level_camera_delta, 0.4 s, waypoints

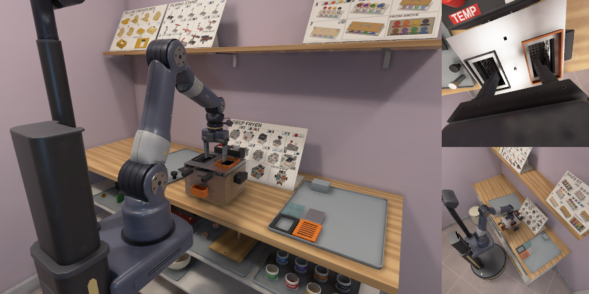R -23 390 1060, 0 100 0, 86 0 -51, 78. Base. Camera 563, 0 31 95, 100 0 0

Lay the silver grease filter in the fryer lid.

R499497500500500500500 B500500500
